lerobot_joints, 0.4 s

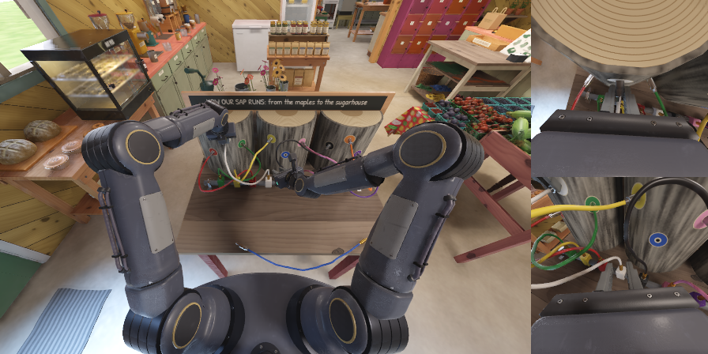R joints -3 38 9 119 3 -28 147, 558 -53 205, 77 38 -51, 45 -89 2, 23. L joints -10 43 -1 69 -36 46 34, 681 181 270, 49 7 -87, 16 -99 1, 14. Torso joints 563. Base. Head 0 50. Camera 49 0 772, 64 0 -77, 0 -100 0
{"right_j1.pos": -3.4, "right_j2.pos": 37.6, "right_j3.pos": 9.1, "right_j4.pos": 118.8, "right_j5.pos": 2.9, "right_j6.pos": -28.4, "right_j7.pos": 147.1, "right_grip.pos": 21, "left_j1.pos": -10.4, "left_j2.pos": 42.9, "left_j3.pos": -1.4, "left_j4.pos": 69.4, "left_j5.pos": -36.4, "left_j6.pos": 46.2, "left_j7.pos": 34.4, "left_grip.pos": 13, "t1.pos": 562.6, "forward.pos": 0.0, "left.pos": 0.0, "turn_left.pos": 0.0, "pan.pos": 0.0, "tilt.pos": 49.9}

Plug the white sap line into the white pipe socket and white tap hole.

{"right_j1.pos": 3.3, "right_j2.pos": 30.3, "right_j3.pos": 12.4, "right_j4.pos": 123.2, "right_j5.pos": -8.2, "right_j6.pos": -17.1, "right_j7.pos": 143.8, "right_grip.pos": 21, "left_j1.pos": -10.7, "left_j2.pos": 42.6, "left_j3.pos": -1.6, "left_j4.pos": 70.0, "left_j5.pos": -36.6, "left_j6.pos": 45.6, "left_j7.pos": 34.8, "left_grip.pos": 24, "t1.pos": 562.6, "forward.pos": 0.3, "left.pos": 0.1, "turn_left.pos": 0.0, "pan.pos": 0.0, "tilt.pos": 49.9}
